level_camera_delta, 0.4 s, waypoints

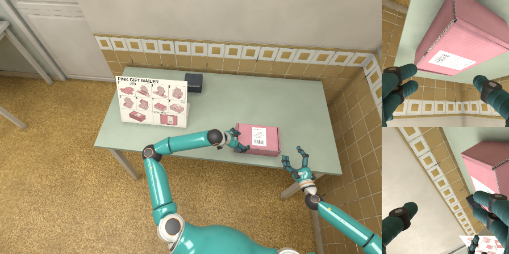R 463 992 423, -11 13 98, -42 89 -17, 69, tips 0 -44 145, 12 43 147, -12 43 147. L 233 1005 507, 67 69 27, -34 -4 94, 69, tips 0 44 145, 12 -43 147, -12 -42 146. Base. Camera 1174, -3 86 51, 100 3 0

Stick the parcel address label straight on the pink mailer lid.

R500500500500500500501t500500500i500500500m500500500 L443487473499500500501t500500500i500499500m500500500
